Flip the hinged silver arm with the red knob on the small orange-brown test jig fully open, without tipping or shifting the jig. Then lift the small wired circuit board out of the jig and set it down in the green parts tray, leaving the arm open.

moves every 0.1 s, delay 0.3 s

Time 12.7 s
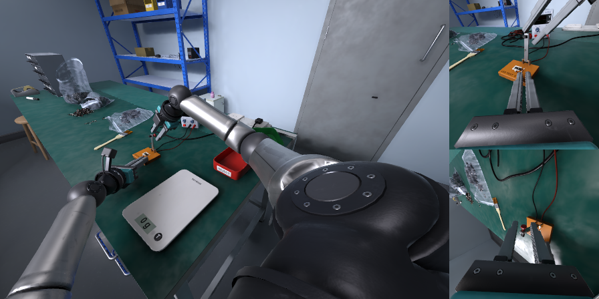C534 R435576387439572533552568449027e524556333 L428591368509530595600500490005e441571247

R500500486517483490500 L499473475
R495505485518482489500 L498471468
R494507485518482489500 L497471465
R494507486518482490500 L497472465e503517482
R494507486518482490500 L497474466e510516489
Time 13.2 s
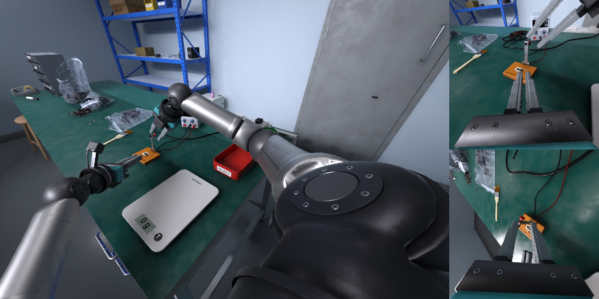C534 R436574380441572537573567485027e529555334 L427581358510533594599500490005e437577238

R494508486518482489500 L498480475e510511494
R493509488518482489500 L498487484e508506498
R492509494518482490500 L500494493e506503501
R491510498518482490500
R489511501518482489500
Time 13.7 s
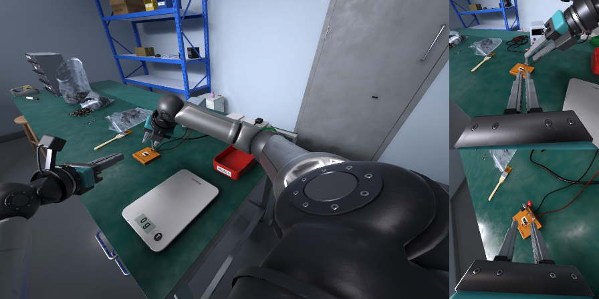C534 R432578373442570542582548532027e530555333 L425569343509533594600500490005e440584232

R489512503518482489500
R489511503518482490500
R491510503517483491500
R493507502512488493500
R495505502508493496500
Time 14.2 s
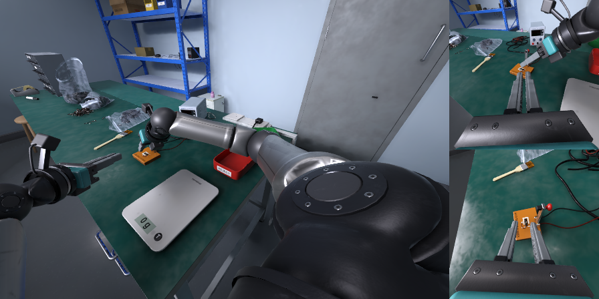C534 R427584373441567545570515570027e528555333 L425568342510533594599500490005e440584232

R498503500504496498500
R500501500
hold
hold
R500502501
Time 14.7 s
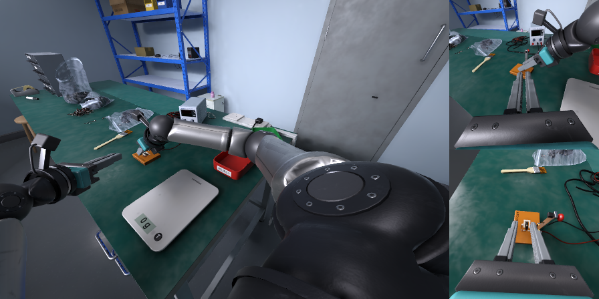C534 R425587374440565546561500580027e527555333 L425568342510533594599500490005e440584232

R499504502
R499507502
R499509502
R499509502
R500507501
R500504500
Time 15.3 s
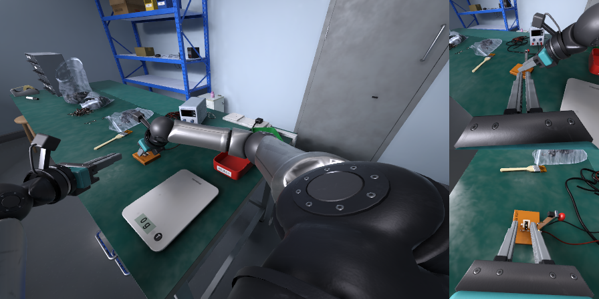C534 R424589375440565546561500580027e526556333 L425568342510533594599500490005e440584232

R500503500
hold
hold
R501503500500500499488
hold
hold
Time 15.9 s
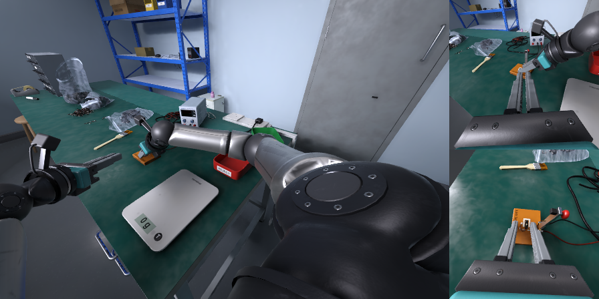C534 R424591375439565546561500580027e526557333 L425568342510533594599500490005e440584232

L500500500
hold
R501503500499501499496
hold
hold
R501500500500500500500
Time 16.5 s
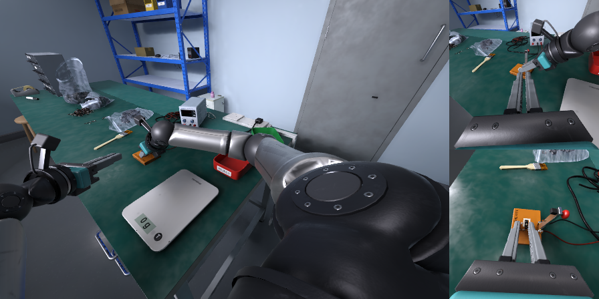C534 R424591375439565546561500580018e526557333 L426568342510533594599500490005e440584232

R501497500
R503489499
R506480496
R513474494
R521472494499501500500
R532478499499503500500
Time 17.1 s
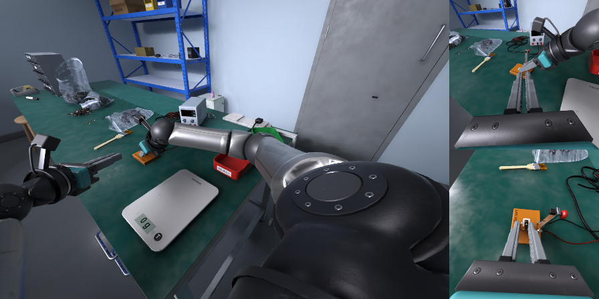C534 R425589375440565546561500579018e527556333 L426568342510533594599500490005e440584232

R542487506499506499500
R549495511499507499500
R552498514499507499500
R553499515499507499500
R554499515499508499500
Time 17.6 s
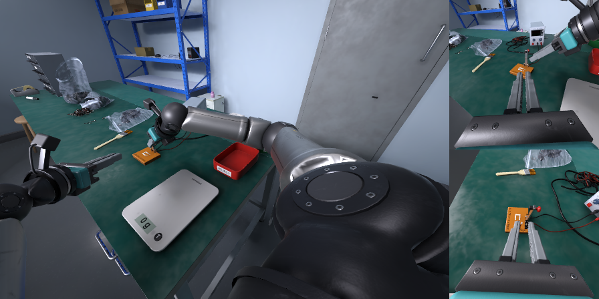C534 R441577374443566549566500575018e544547334 L425568342510533594599500490005e440584232

R554499515499508500500
R554499515499508500500
R554499515499508499500
R553499514499508499500
R553499515499508499500
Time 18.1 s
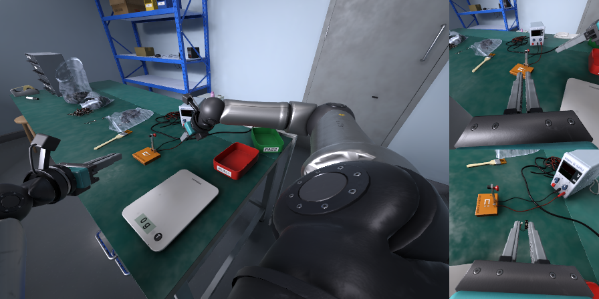C534 R468576381450567555575501566018e562535328 L425568342510533594599500490005e440584232

R554500515499508499500
R555500515499508499500
R554499514499507499500
R554499515499508499500e510481482
R554499515499508499500e508484484
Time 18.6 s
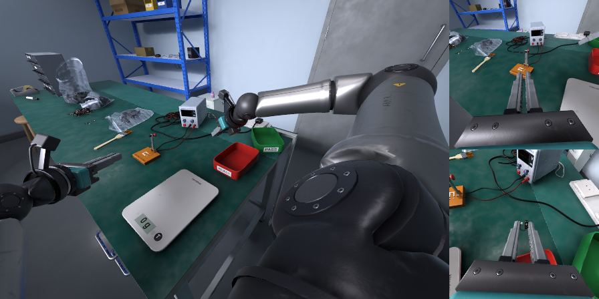C534 R497576389460568561584501554018e575516317 L425568342510533594599500490005e440584232

R554500514499508499500e505485487
R555502514499509499500e503488490
R553504514499510499500
R548505513499510499500
R536505510499507499500
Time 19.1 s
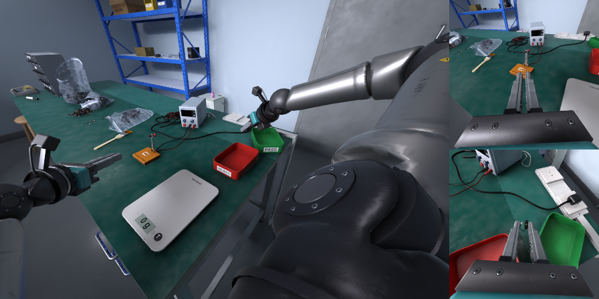C534 R529576397471570565592501540018e580504307 L426568342510533594599500490005e440584232

R524504506499505499500
R511502503
R503500501
hold
hold
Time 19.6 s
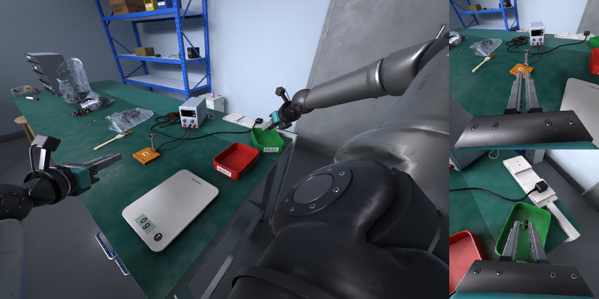C534 R549578402481572567596500527018e581503306 L425568342510533594599500490005e440584232

R499504501
R499510502
R499518503
R499524504
R499526505
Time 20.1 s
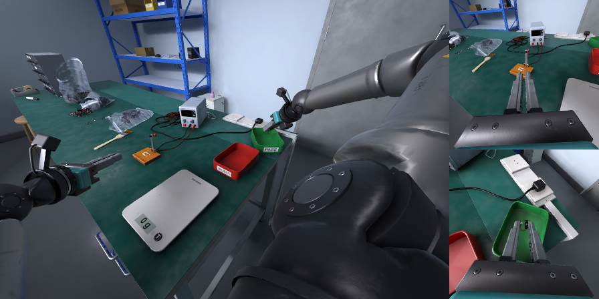C534 R549580403481572567596500527018e581504307 L425568342510533594599500490005e440584232

R499522505
R499516502
R499511501
R500507500
R500504500
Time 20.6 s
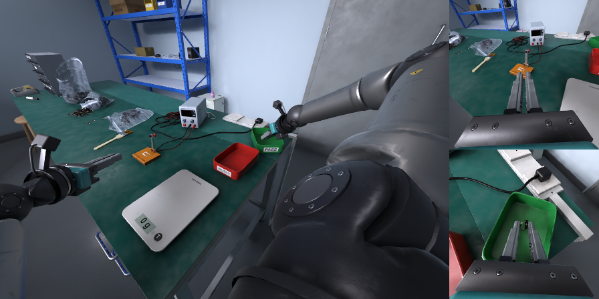C534 R548592405481572567596500527018e579511312 L425568342510533594599500490005e440584232

hold
hold
hold
R500500500500500500510
R500499500
